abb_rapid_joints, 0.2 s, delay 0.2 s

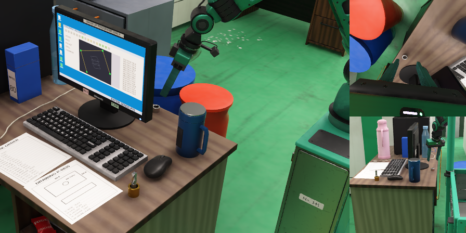R joints -44 27 -5 105 4 29 12, 786 342 108, 31 14 -94, -42 91 0, 61. Camera -53 1490 864, 49 -70 -52, -79 -61 8
MoveAbsJ [-43.8,26.6,-5.0,104.7,3.5,28.9,12.3], vmax, fine, tool0;
g_MoveTo 60.7;

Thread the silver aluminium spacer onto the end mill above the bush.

MoveAbsJ [-41.9,32.0,-5.2,103.7,2.3,24.3,11.6], vmax, fine, tool0;
